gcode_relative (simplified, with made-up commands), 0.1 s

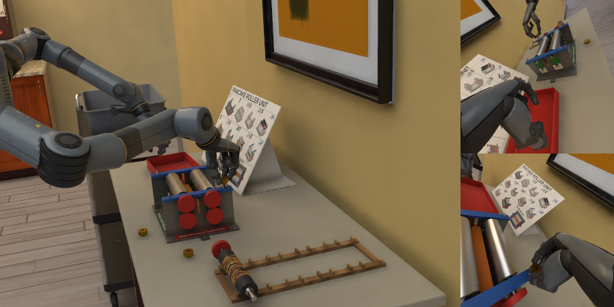R 657 -64 142, 2 9 -100, 74 66 7, 17, tips 16 30 123, 25 64 124, 6 63 123, -14 43 56. L 500 342 106, 0 -1 -100, -70 72 0, 20, tips 17 -21 108, 26 -71 109, 6 -44 75, -13 -40 67. Base. Camera 455 -1486 666, 15 94 -31, 98 -18 -8

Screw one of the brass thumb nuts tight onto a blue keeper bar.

T1 G91 G1 X1.0 Y-0.6 Z-1.3 A-0.2 B0.4 C7.4 S2.0
T1 M100 (thumb) 0.6 1.5 -0.5
T2 G91 G1 X0.0 Y0.0 Z0.0 A0.0 B0.0 C0.0 S19.5
